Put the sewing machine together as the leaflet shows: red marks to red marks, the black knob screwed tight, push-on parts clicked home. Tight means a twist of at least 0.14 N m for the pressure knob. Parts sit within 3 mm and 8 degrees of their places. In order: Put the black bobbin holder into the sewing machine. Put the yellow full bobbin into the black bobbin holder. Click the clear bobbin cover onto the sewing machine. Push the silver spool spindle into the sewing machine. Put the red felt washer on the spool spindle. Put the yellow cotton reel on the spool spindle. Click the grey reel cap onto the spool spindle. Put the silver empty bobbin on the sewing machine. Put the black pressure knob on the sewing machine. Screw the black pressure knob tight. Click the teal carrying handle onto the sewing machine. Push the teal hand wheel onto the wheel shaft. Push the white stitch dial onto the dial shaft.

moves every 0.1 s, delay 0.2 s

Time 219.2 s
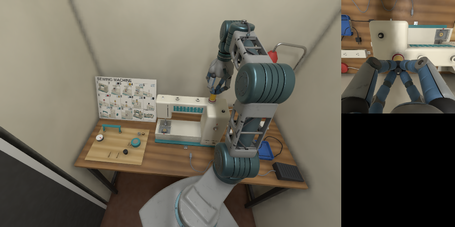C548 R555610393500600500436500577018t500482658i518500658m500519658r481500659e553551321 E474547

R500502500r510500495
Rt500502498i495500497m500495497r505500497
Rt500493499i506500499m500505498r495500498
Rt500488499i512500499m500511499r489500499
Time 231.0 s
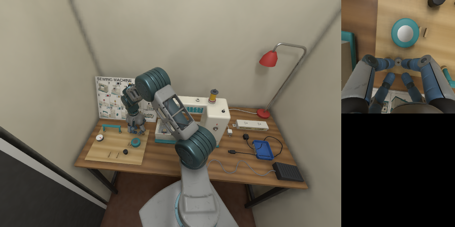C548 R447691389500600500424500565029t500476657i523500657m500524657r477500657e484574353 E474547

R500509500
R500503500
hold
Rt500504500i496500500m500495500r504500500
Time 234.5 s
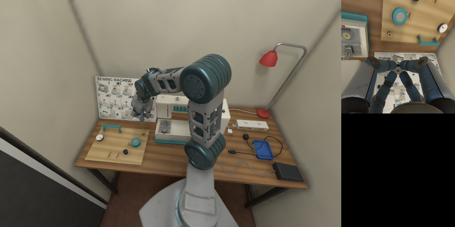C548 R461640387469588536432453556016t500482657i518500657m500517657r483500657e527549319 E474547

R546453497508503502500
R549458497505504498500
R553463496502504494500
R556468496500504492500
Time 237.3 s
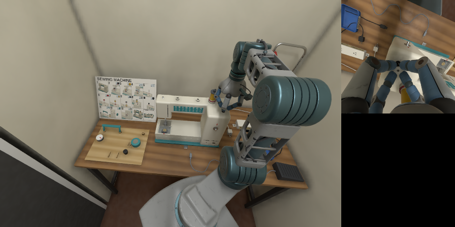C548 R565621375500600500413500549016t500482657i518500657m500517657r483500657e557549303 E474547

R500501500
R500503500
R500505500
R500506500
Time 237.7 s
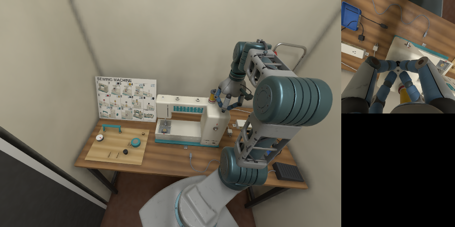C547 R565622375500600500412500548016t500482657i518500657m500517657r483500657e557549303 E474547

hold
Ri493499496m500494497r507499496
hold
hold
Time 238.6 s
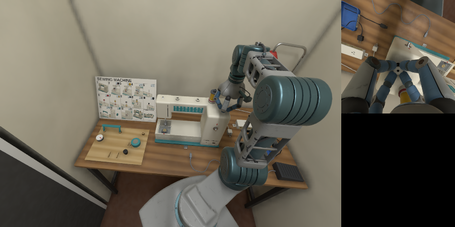C548 R565624375500600500412500548016t500482657i518500657m500517657r483500657e558549304 E474547

Rt500499500i501500500m500501500r499500500
Rt500497500i503500500m500503500r497500500
R500500500t500495500i504500500m500504500r496500500
hold
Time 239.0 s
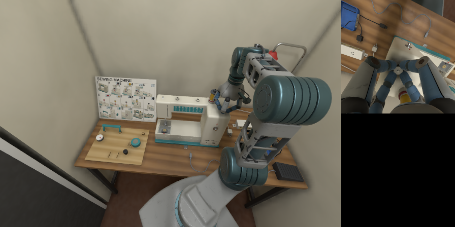C548 R565626375500600500412500548018t500481657i518500657m500518657r482500657e558549304 E474547

Ri503500500m500503500r497500500
Ri502500500m500502500r497500500
Rt500499500i502500500m500502500
Rt500499501m500502501
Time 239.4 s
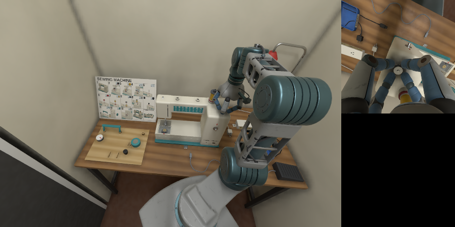C548 R566626374500600500412500548027t500477657i523500657m500523657r477500657e558549304 E474547

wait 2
R499487500
R496474499501499500500t500495500i505500501m500505500r495500501
R481472497505493501500
R464478494508487503500r496500500
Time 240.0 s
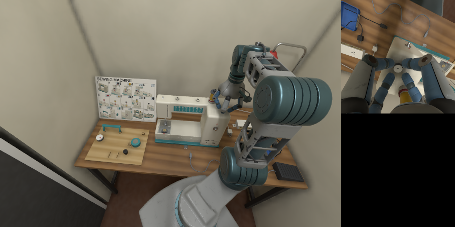C548 R565622374500600500412500548031t500475658i524500657m500525658r476500657e557549304 E474547

R449491490512483506500i502500500r498500500
R440503489514482509500
R435511488514481510500
R435515489513480510500
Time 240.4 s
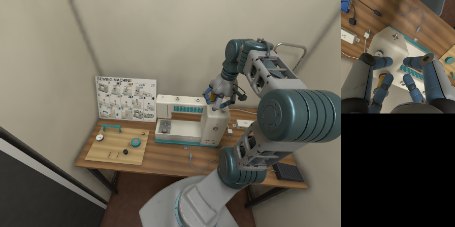C548 R549616372494599513405490530040t500471658i529500658m500529658r471500658e556549294 E474547

R436519489511480510500e510504487
R437521489508480509500e509501500
R438523489504480506500
R437525490502480503500
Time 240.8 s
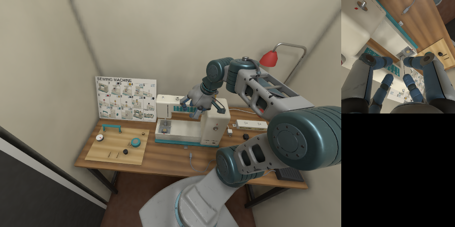C547 R521622368476593526403475499040t500470658i529500658m500530658r471500658e558551284 E474547

R438527490500481501500
R439528490499482500500
R440530491498483498500
R440532491497485496500
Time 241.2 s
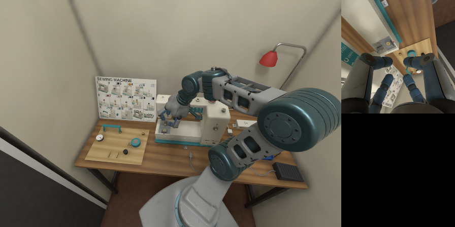C547 R495633364466592520408472472040t500470658i529500658m500530658r471500658e557550293 E474547

R441534491496487493500
R442536491496490491500
R443538491496493490500
R444540491496496489500
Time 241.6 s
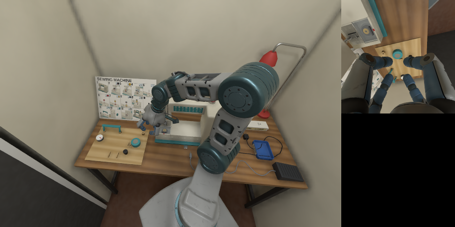C548 R470646360471595508414477455040t500470658i529500658m500530658r471500658e541548312 E474547

R447543491497498488500
R450546492498499487500
R456549493499500489500e426529518
R463551494500500491500e435532513
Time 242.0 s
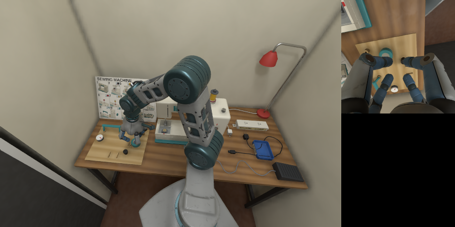C548 R448664356487599500414489451040t500470658i529500658m500530658r471500658e510552327 E474547

R476545496501500494500e450530509
R487535498501500497500
R495520499
R499507500
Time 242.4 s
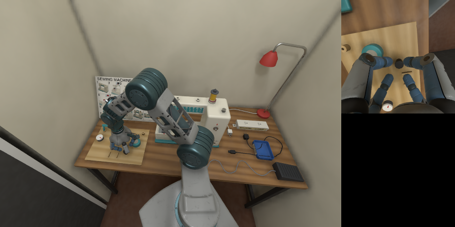C548 R435683354500600499413500451040t500470658i529500658m500530658r471500658e483565334 E474547

hold
hold
R497509500
R493518500
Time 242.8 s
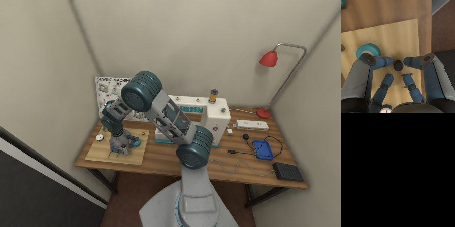C547 R434686353500600500413500451040t500470658i529500658m500530658r471500658e479567335 E474547

R494520500
R497516500
R500509501
hold
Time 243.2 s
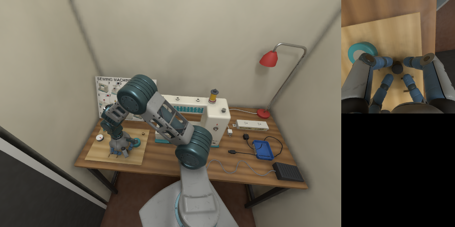C548 R432693353500600500413500451040t500470658i529500658m500530658r471500658e475571336 E474547

R500500500
Rt500506500i495500500m500494500r505500500
hold
Rt500506500i495500500m500494500r505500500
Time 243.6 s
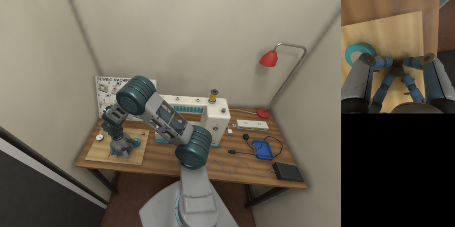C548 R432695354500600500413500451040t500471658i529500658m500529658r471500658e473573336 E474547

Rt500506500i495500500m500494500r505500500
Rt500506500i495500500m500494500r505500500
Rt500504500i495500500m500494500r505500500
Rt500500499i497500500m500500499r500500499
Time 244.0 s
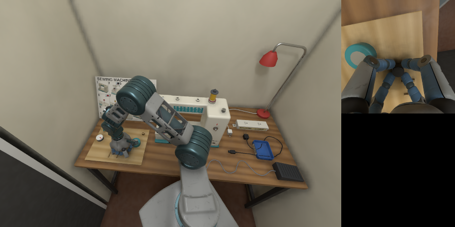C548 R432694354500600500413500451025t500479658i523500658m500522658r477500658e473573336 E474547

Rt500507497i493500497m500491496r508500497
Rt500512495i486500493m500484492r515500493
Rt500513494i484500492m500482491r517500492
Ri485500492
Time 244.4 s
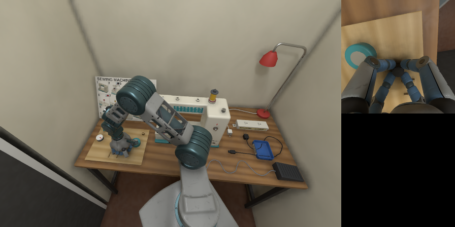C548 R432694353500600500413500451023t500480658i520500658m500522658r479500658e473572336 E474547

hold
hold
R500494500
R500488501
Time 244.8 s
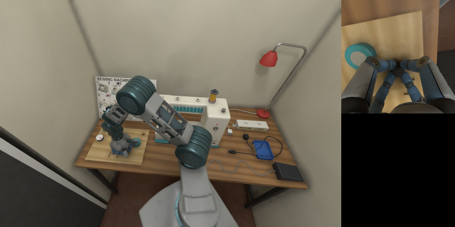C548 R432695353500600500413500451021t500481658i520500657m500521658r479500658e473573336 E474547

R500485501
R500486500
R500491500
R500496500
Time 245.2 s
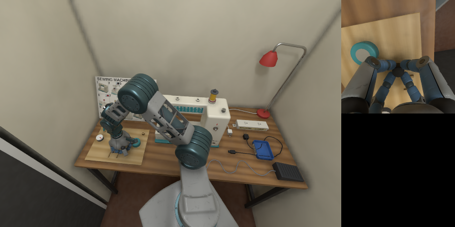C548 R432690354500600500413500451021t500481658i520500657m500521658r479500658e475570335 E474547

hold
hold
R502485501501501502500
R504468502502502504500
R508452504504504510500
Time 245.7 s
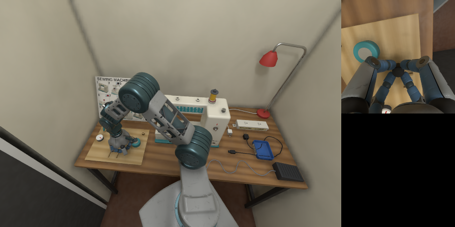C548 R432688354500600500413500451021t500481658i520500657m500521658r479500658e478567334 E474547

R512443507507506516500i485500492m500482491r517500491
R518439511509509522500t500513494i483500491m499480490r519500490
R523441514510510525500
R528444518511512524500
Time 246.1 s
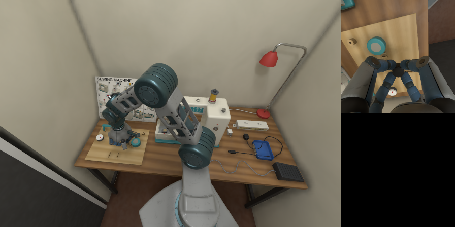C548 R435670356486599507411490456021t500481658i520500657m500521658r479500657e494557329 E474547

R531447522510513521500
R534450525506514516500
R536454528503515510500
R538457531499516503500
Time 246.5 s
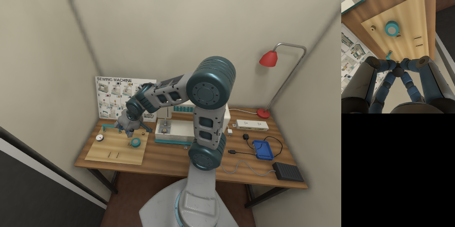C547 R445645364456586527412465467021t500481658i520500657m500521658r479500657e526549318 E474547

R539460534495516498500
R541464537489516491500
R543469538484516485500
R540475538480514481500
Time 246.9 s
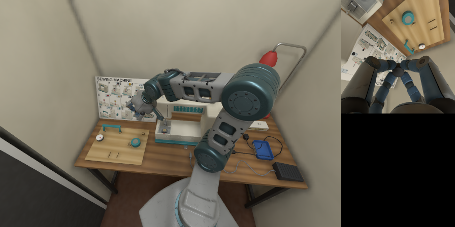C547 R461626377457582537410458488021t500481658i520500657m500521658r479500657e542549310 E474547

R538482537478512480500
R536493535478511482500
R532504530480510485500
R520515520487507490500e482513538
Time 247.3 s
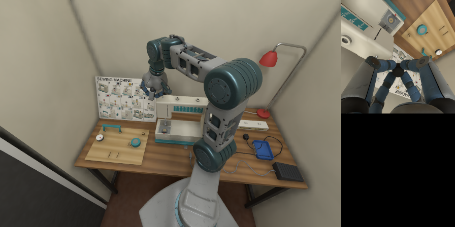C547 R480615392484597519403481515021t500481658i520500657m500521658r479500657e532549321 E474547

R508521509494503495500
R502515502
hold
R499501500
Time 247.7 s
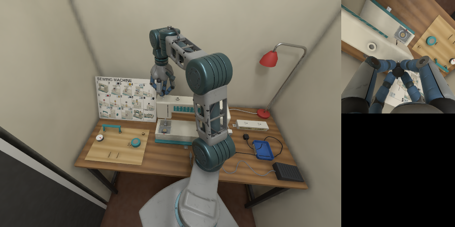C548 R489621400500600500404500527021t500481658i520500657m500521658r479500657e524554337 E474547

hold
hold
R499501500
R499502500
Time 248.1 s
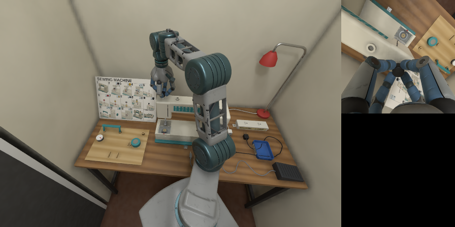C548 R489621400500600500404500527021t500481658i520500657m500521658r479500657e524554337 E474547

R499504500
R500505500
R500506500
R500505500
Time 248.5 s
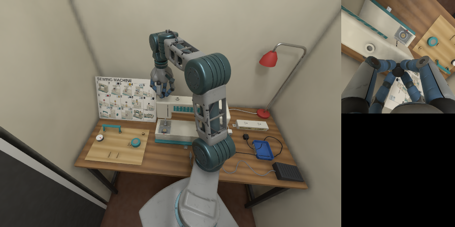C548 R489622400500600500404500527021t500481658i520500657m500521658r479500657e524554337 E474547

R500503500
hold
hold
R500501500
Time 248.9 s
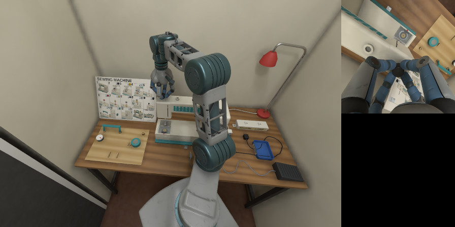C548 R489624400500600500404500527021t500481658i520500657m500521658r479500657e524554337 E474547

hold
R500501500
hold
Ri483501491m499480490r518501491
hold
R500501500500503500500
R500501500500521500500i483501491m499480490r518501491
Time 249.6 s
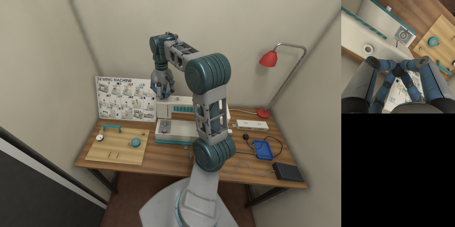C547 R489625400500600500404500527021t500481658i520500657m500521658r479500657e524554337 E474547

R500501500500540500500i483501491m499480490r518501491
R500501500500550500500i483501491m499480490r518501491
R500501500500552500500i483501491m499480490r518501491
R500500500499552500500t500512494i483501491m499480490r518501491
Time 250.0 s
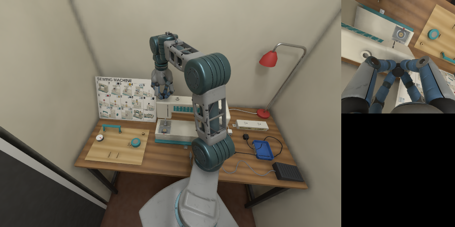C547 R489625400500600500416500554021t500481658i520500657m500521658r479500657e524553336 E474547

R500500500499551500500i483501491m499480490r518501491
R500501500500551500500i483501491m499480490r518501491
R501500500500552500500i483501491m499480490r518501491
R501500500500552500500i483501491m499480490r518501491e499500499
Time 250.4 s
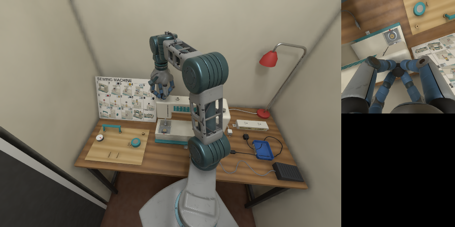C548 R489625400500600500476500597021t500481658i520500657m500521658r479500657e522553336 E474547

R501500500500552500500i482501491m499480490r518501491
R501500500500552500500i483501491m499480490r518501491
R501500500500552500500i482501491m499480490r518501491
R501500499500552500500i483501491m499480490r518501491
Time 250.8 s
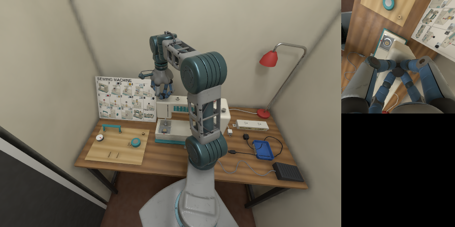C548 R489624400500600500557500582021t500481658i520500657m500521658r480500657e520552335 E474547

R501500499500552500500i482501491m499480490r518501491
R501500499500551500500i482501491m499480490r518501491
R501500499500551500500i482501491m499480490r518501491
R501500499500552500500i482501491m499480490r518501491e497499498
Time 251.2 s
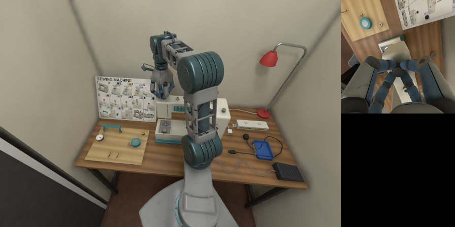C548 R489624400500600500596500529021t500480658i520500657m500521658r480500657e518551334 E474547

R501500499500552500500i482501491m499480490r518501491
R501500499500552500500i482501491m499480490r518501491
R501500499500548500500i482501491m499480490r518501491
R501500499500530500500i482501491m499480490r518501491
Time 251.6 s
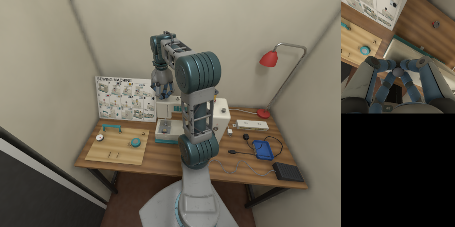C548 R489625400500600500589500455021t500480658i520500657m500520658r479500657e516551333 E474547

R500500499500511500500i483501491m499480490r518501491
Ri483501491m499480490r518501491
Ri482501491m499480490r518501491
Rt500510496i487501494m499485493r514501494
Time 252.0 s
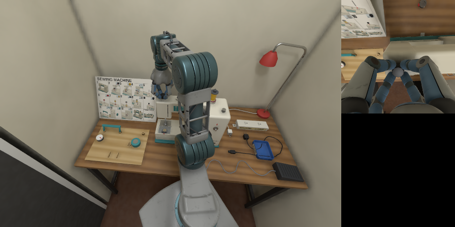C548 R489625400500600500560501420021t500480658i520500657m500520658r479500657e514551332 E474547

Rt500503499i495500498m500495498r505500498
Rt500499500i501500500m500501500r499500500
Rt500497500i503500500m500503500r497500500
Rt500495500i505500500m500505500r495500500
Rt500489499i511500499m500510499r489500499
R500500500500500500500i508500500m500508500r492500500
Rt500495500r496500500
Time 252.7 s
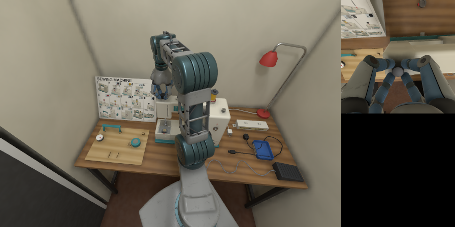C548 R489625400500600500560500420028t500476658i523500658m500524658r476500658e514551332 E474547

R500500500500496500500m500501500
R500500500500478500500t500501500
R500500500500459500500
R500500500500449500500
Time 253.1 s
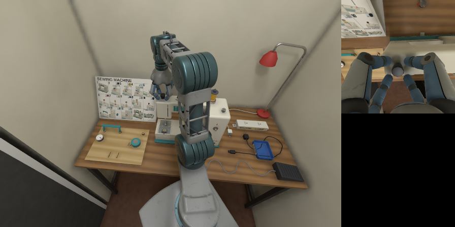C548 R489625400500600500561500421044t500468658i531500657m500531658r469500658e514551332 E474547

R500500500500446500500
R500500500500446500500e509502504
R500500500500447500500
R501499500500447500500
